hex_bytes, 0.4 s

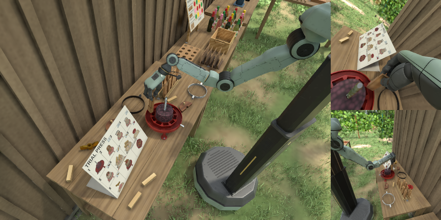R -6 908 891, -7 100 -4, -80 -8 -59, 4, tips 19 44 148, 31 67 150, 8 67 150, -14 51 68. Base. Camera 1158, 6 75 65, 100 -8 0

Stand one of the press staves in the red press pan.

AB68BE80F822847480FFF800800800800800800800800800800800800800800800
